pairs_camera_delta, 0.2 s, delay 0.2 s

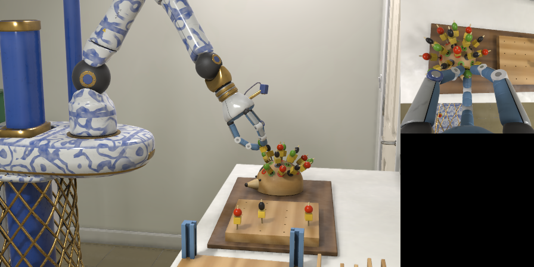R 162 25 1630, 55 83 -3, -55 34 -76, 13, tips 0 -14 146, 13 7 146, -12 7 146. Base. Camera 503, -1 -98 -20

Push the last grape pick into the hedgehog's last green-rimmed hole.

position x=+0 y=+2 z=+1 rotation rx=+0.2 ry=+0.0 rz=+0.0 grip=-13 thumb thumb_x=+0 thumb_y=+3 thumb_z=-1 index index_x=-2 index_y=-2 index_z=-1 middle middle_x=+2 middle_y=-1 middle_z=-1 | base forward=+0 left=+0 turn_left=+0.0
